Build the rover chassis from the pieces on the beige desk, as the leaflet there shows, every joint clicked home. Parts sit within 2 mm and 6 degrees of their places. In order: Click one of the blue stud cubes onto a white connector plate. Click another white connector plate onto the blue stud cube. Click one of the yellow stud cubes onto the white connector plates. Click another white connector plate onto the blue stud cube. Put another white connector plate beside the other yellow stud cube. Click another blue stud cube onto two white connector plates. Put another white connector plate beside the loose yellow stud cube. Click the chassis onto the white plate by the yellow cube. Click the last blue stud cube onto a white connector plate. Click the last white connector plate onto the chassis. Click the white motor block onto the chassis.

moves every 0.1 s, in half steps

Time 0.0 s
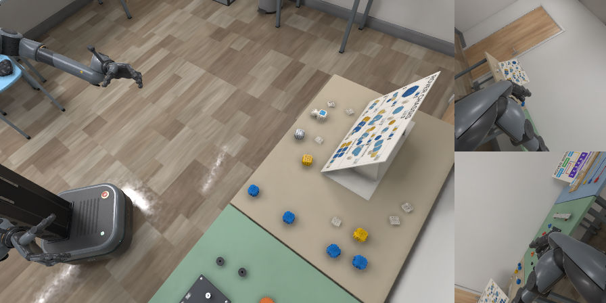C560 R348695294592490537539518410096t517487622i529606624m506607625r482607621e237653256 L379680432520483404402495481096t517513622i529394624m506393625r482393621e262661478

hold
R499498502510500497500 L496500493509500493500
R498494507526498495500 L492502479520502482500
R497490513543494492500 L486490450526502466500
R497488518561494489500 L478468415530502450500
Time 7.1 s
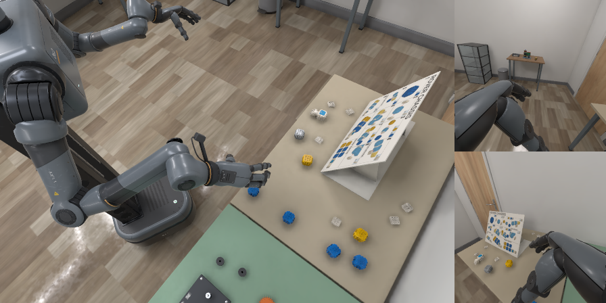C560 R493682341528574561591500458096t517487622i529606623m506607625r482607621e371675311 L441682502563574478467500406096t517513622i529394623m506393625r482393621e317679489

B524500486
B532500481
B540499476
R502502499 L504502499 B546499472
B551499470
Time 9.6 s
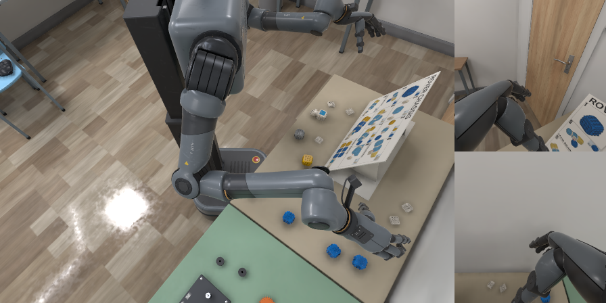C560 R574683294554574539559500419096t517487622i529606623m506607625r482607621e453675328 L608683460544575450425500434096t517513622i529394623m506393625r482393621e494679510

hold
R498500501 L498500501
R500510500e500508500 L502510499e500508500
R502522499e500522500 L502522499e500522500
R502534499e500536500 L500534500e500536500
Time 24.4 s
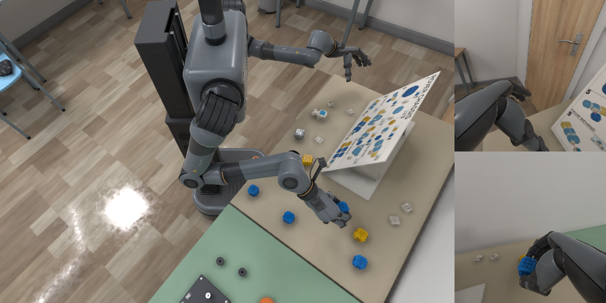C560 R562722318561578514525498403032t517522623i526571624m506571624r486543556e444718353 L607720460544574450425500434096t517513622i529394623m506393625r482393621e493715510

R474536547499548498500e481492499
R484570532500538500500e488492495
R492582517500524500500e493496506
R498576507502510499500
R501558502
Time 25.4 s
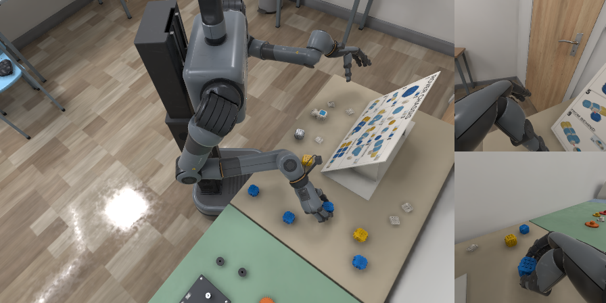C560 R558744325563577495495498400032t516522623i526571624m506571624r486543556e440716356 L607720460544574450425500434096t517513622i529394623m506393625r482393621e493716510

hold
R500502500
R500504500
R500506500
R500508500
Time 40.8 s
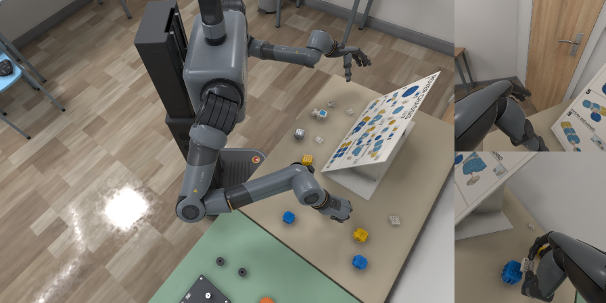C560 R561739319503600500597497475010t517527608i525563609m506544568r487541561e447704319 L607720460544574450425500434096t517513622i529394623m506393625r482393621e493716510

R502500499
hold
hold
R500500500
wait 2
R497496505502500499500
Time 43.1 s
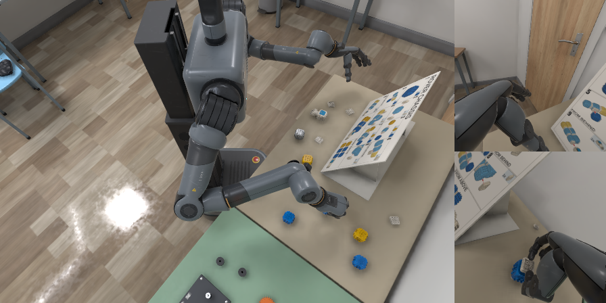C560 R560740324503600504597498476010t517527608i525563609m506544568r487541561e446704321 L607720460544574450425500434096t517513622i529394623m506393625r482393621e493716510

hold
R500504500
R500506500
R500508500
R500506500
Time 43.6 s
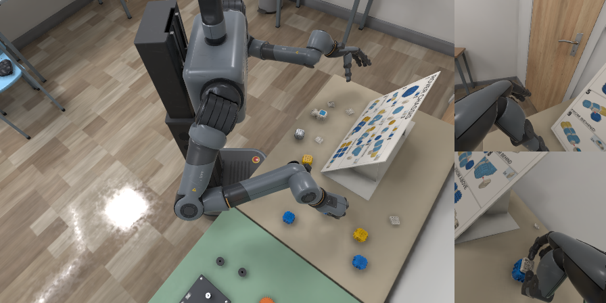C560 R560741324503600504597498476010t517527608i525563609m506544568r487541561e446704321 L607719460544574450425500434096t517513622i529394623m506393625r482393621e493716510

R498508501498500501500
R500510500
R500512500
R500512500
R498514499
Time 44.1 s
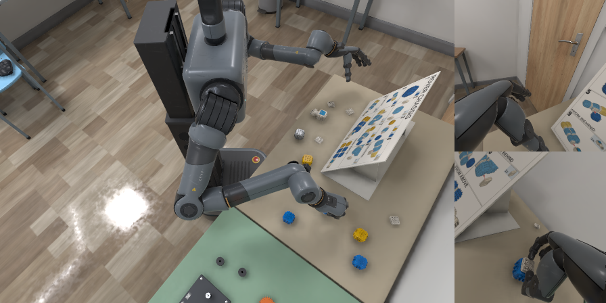C560 R560742324503600503597498476010t517527607i525563609m506544568r487541561e445704321 L607719460544574450425500434096t517513622i529394623m506393625r482393621e493716510

R499516498
R500518500
R502502499500500500500
R499500498
hold
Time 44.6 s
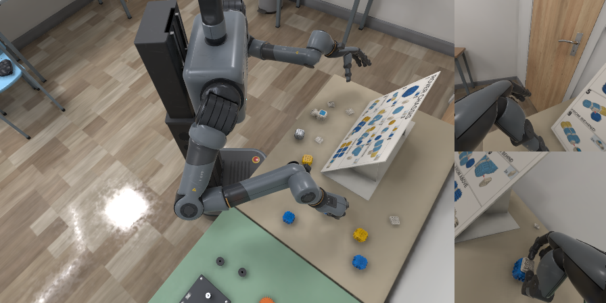C560 R560742324503600503597497476010t517527607i525563609m506544568r487541561e445704321 L608720460544574450425500434096t517513622i529394623m506393625r482393621e493716510

hold
hold
hold
R500504500501500502500t501502499i500496499
Rt500501500i500499500
R498502501t500499500i500501500
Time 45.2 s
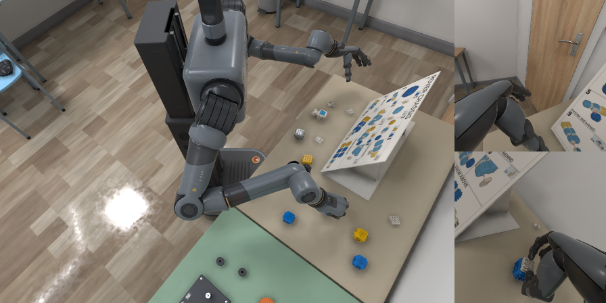C560 R560742324503600503597498476010t517527608i525563609m506544568r487541561e446704321 L607719460544574450425500434096t517513622i529394623m506393625r482393621e493716510

Rt500498500
Rt500497500i500502500
Rt500497500i500503500
Rt500494501i501507500m500500501r500500501
Rt501495500i501508500m500500504r500499503
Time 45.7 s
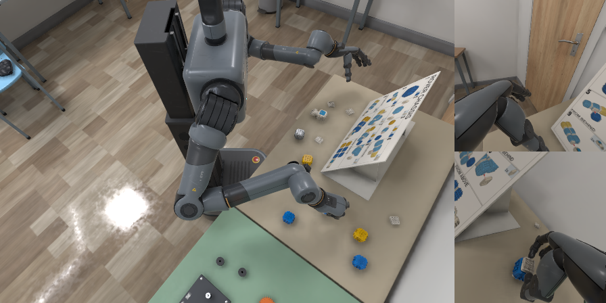C560 R560742324503600503597498476019t517521608i526570609m506544569r487541561e445704321 L607720460544574450425500434096t517513622i529394623m506393625r482393621e493716510

Ri500505500m500500505r500499504
Rm500500504r500499504
Rm500500503r500500503
hold
hold
R501480498
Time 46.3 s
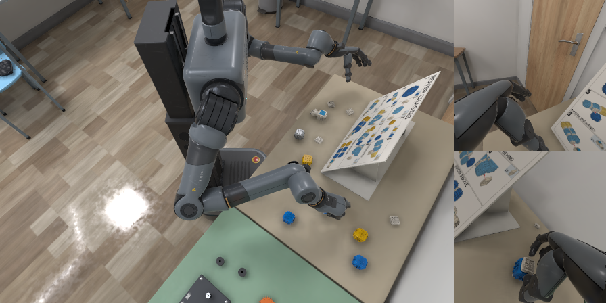C560 R560742324503600503597498476022t518520607i526573609m506544574r487540566e445704321 L607720460544574450425500434096t517513622i529394623m506393625r482393621e493716510

R507458494504504499500
R521452479517516495500
R538454464530528489500
R542460457539536485500
R538468458541538482500
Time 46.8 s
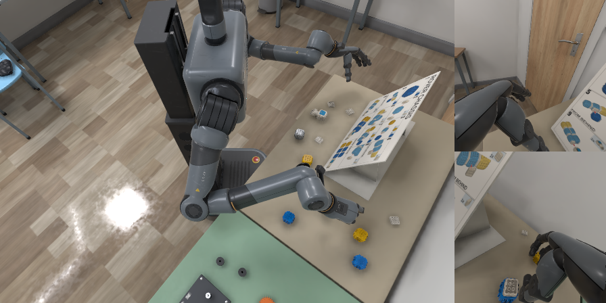C560 R567730318512597522591498458022t518520607i526573609m506544574r487540566e451707322 L608720460544574450425500434096t517513622i529394623m506393625r482393621e493716510

R537472461540540478500
R536472465537540475500
R536472465532536474500
R534474465526532476500
R530478473520524482500
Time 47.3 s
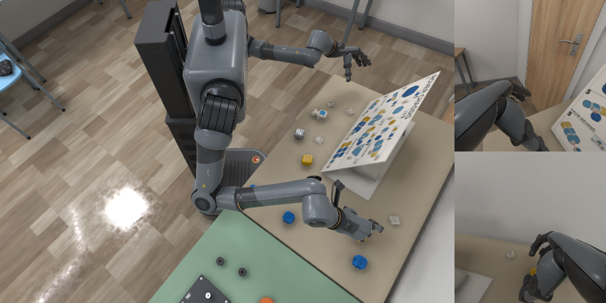C560 R578722308543579543571500429022t518520607i526573609m506544574r487540566e458715331 L607720460544574450425500434096t517513622i529394623m506393625r482393621e493716510

R524484481511516488500
R512490490504508493500
hold
hold
hold
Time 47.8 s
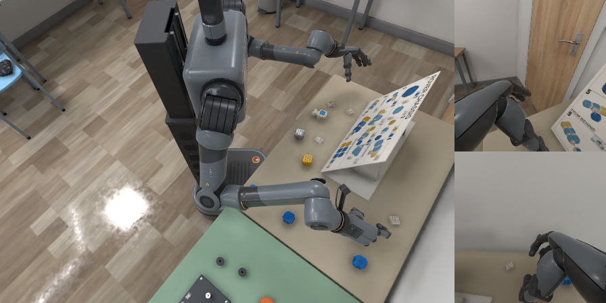C560 R581719306551574544565500424022t518520607i526573609m506544574r487540566e461717333 L607720460544574450425500434096t517513622i529394623m506393625r482393621e493716510

B500500499
B496500489
B490500472
R495500497 L497498497 B484501453
R493498496 B480501442
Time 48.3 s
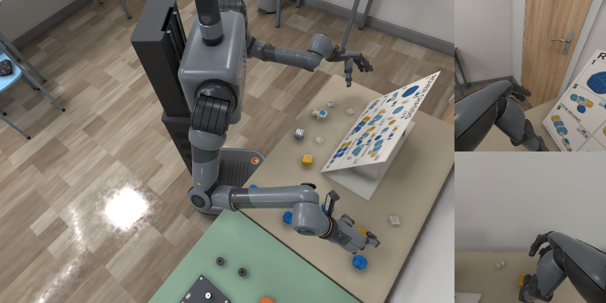C560 R569720298554574540560500420022t518520607i526573609m506544574r487540566e451717334 L607720450540574446420500440096t517513622i529394623m506393625r482393621e496716507

B479501439
B480501445
B484501456
B490500474
hold
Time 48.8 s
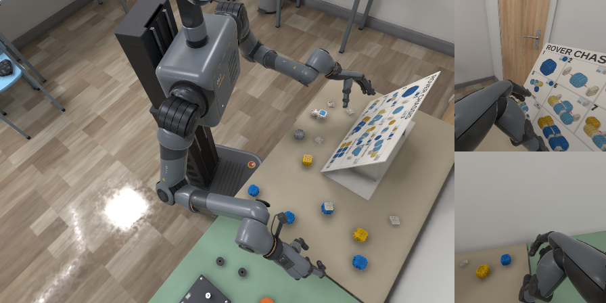C560 R534719281561574529544499410022t518520607i526573609m506544574r487540566e426717339 L599719424530574440410500456096t517513622i529394623m506393625r482393621e503716501

R506502500 L505502503
hold
hold
hold
hold
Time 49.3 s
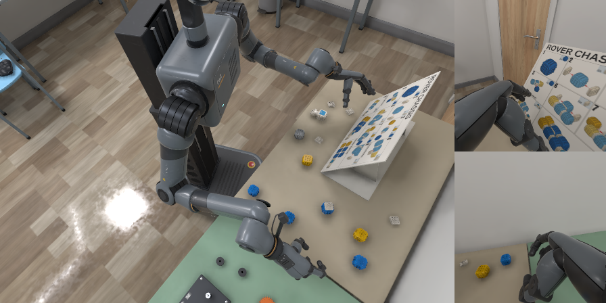C560 R536720282560574529544500410022t518520607i526573609m506544574r487540566e426717339 L600719425530574440410500455096t517513622i529394623m506393625r482393621e502716501

hold
hold
Rt500499503i500502504m500500503
Rt499493510i501511512m500503517
Rt499480515i502523515m500522539
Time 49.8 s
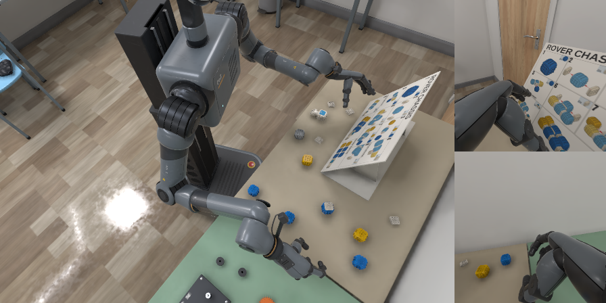C560 R536720282560574529544500410027t517517612i527577615m506543581r487540566e426717339 L600720425530574440410500456096t517513622i529394623m506393625r482393621e502716501

Rt500473511i502525509m500545544
Rt500477504i502519502m500553530
Rm500537511
Rt500495499i500504499m500522500
hold
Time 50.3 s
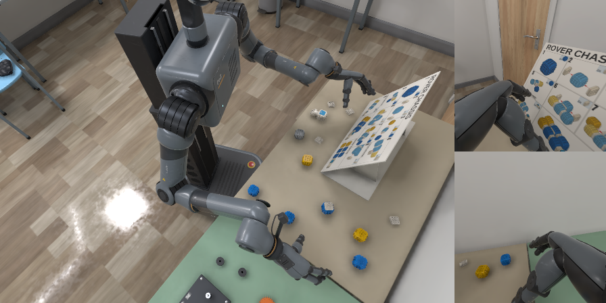C560 R536720282560574529544500410096t517488622i529606624m506602626r487540566e426717339 L600720424530574440410500456096t517513622i529394623m506393625r482393621e502716501

Rt500501500i500496501m500501499
R512492507497492505500t500507501i499489501m500492499
R530484517493480512500t500511501i499485501m500488500
R542482523487468520500t500515501i499488500m500488500 L501500502
R547484526482458526500t500514500i499488500m500488500
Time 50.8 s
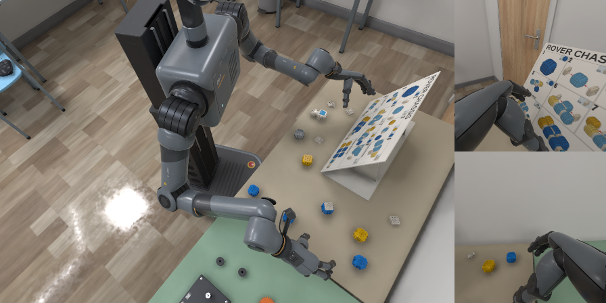C560 R541717285549581533556499417076t517499623i528591625m506594625r487540566e430714330 L600720425530574440410500456096t517513622i529394623m506393625r482393621e502716501

R549488528477452527500t500513500i500495500m500488500
R547492528474450526500t500507500i500495500m500495500
R546494529472450525500t500501500i500499500
R544496529469450521500t500504500i500497500m500499500
R541496528466450518500t500501500i500499500m500499500 L499500498
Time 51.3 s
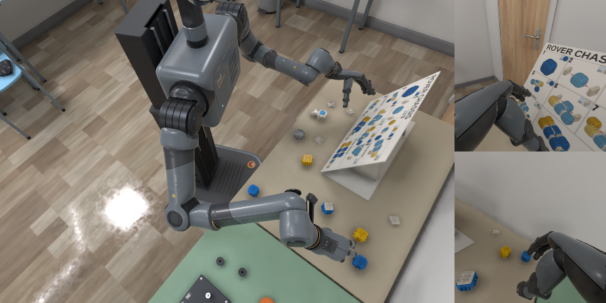C560 R552716293514596524588500452057t517511623i527583625m506584625r487540566e442703312 L600720425530574440410500456096t517513622i529394623m506393625r482393621e502716502

R539498528465448514500t500502500i500498500m500498500
R537500529463448510500t500507500i500496500m500496500r500500498
R537502529465450508500t500499500i500499500m500498500r500500501
R535504529464450504500t500498500r500500501
R533508528462450498500
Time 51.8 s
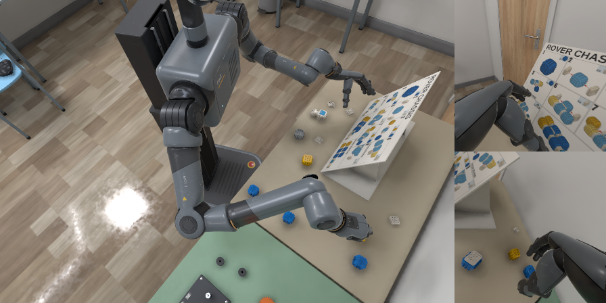C560 R562716300500600491600500500051t517513623i527581625m506581625r487540567e453694305 L600720424530574440410500456096t517513622i529394623m506393625r482393621e502716501

R531514529463450496500
R530520527464448491500
R525528524466448489500
R523536523465450485500
R518544520468452482500
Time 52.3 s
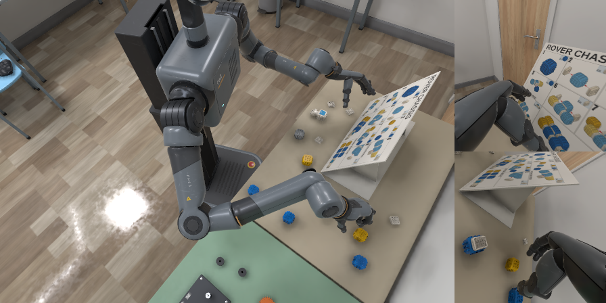C560 R571723306520590462589500547053t517512623i527581625m506581625r487540567e454693304 L600720424530574440410500456096t517513622i529394623m506393625r482393621e502716501

R512548513474454480500
R509546510479462483500
R507540509484470486500
R506530507489480491500 L501500502
R505520505494490493500
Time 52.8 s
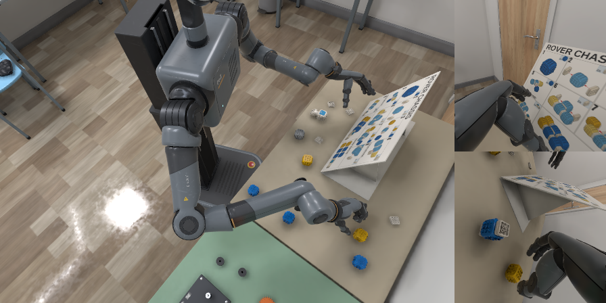C560 R574733308545578456569500572053t517512623i527581625m506581625r487540567e449693304 L600720424530574440410500456096t517513622i529394623m506393625r482393621e502716501

R503510503499494496500
hold
R500500500500500500500
R500500500
hold
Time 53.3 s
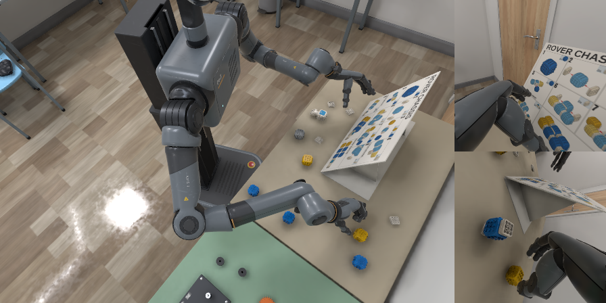C560 R575735309548577457567500574053t517512623i527581625m506581625r487540567e449694304 L600720425530574440410500456096t517513622i529394623m506393625r482393621e502716501

hold
R505508496
R510518491 L499500498
R517528485
R520534482
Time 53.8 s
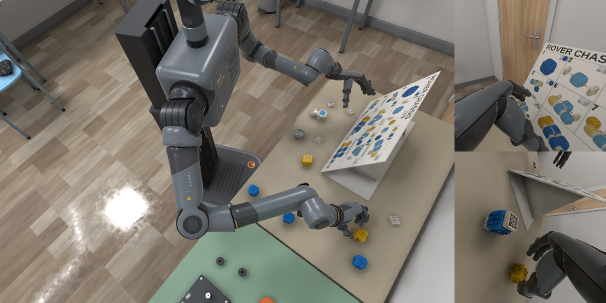C560 R577738307547577457567500574053t517512623i527581625m506581625r487540567e451694305 L600720424530574440410500456096t517513622i529394623m506393625r482393621e502716501

R520534482500502500500
R518530484
R515522485
R510516491
R505508496
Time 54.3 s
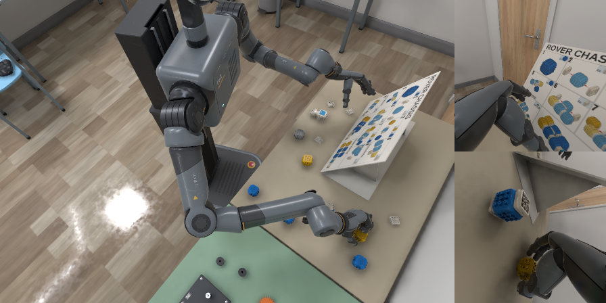C560 R582746303547577456568500573053t517512623i527581625m506581625r487540567e456696306 L600720424530574440410500456096t517513622i529394623m506393625r482393621e502716501

hold
hold
R498500499t500503500i500497500m500497500
Rt500505500i500495500m500495500
R500500500t500505500m500495500
Rt500504500i500495500m500495500
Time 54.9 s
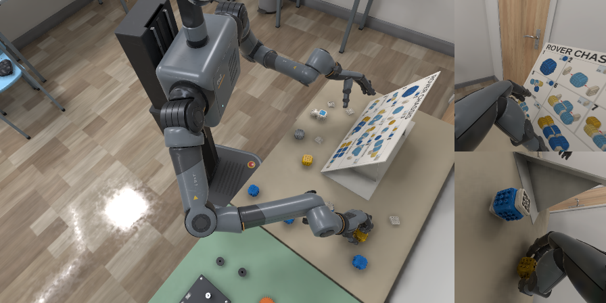C560 R582746303547577456568500573043t517517623i526577625m506576625r487540567e457696306 L600720424530574440410500456096t517513622i529394623m506393625r482393621e502716501

Rt500504500i500495500m500495500
Rt500504500i500495500m500495500
Rt500504500i500495500m500495500
Rt500499500i500495500m500499500
Rt501511498i500495499m500495498r500500499
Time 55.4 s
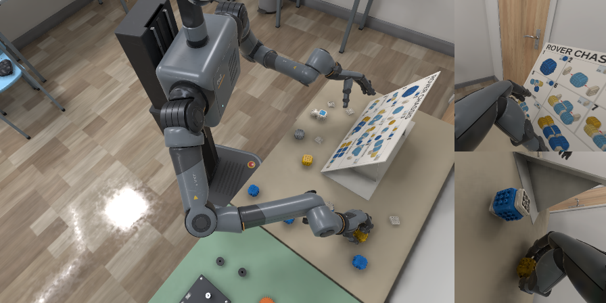C560 R582746303547577456568500573036t517518624i526570625m506571625r487540567e457696306 L600720424530574440410500456096t517513622i529394623m506393625r482393621e502716501

Rt502525494i499490497m500490496r500500497
Rt503535489i499486496m500485495
Ri499485496m500485495r500500497
Rt504533489i499483495m500483494r500500497
Rr500500497
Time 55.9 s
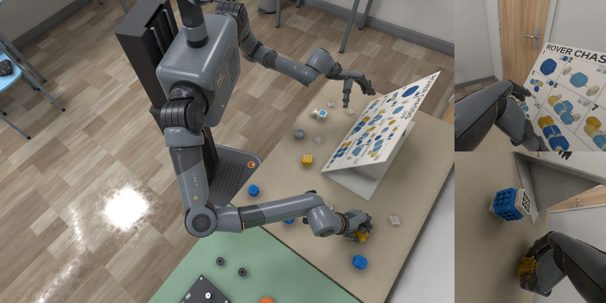C560 R582746303547577456568500573033t516521623i526570624m506571624r487541562e457696306 L600720424530574440410500456096t517513622i529394623m506393625r482393621e502716501

Rr500500497
R500496500
R498480501r500501497
R495460505500502500500
R485446521500518500500
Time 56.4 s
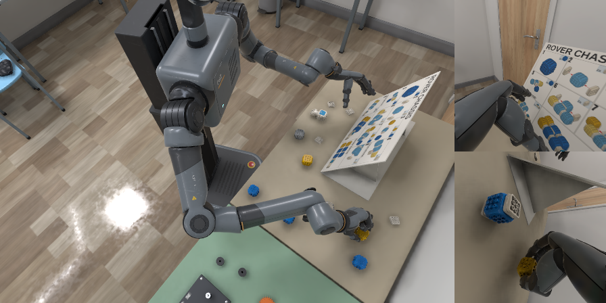C560 R581740303546577455570500572033t516521623i526570624m506571624r487541558e456695305 L600720424530574440410500456096t517513622i529394623m506393625r482393621e502716501

R473440537500536500500r500501498
R467444545500548500500
R466450547499556498500
R464462550499560498500
R462472550499560498500
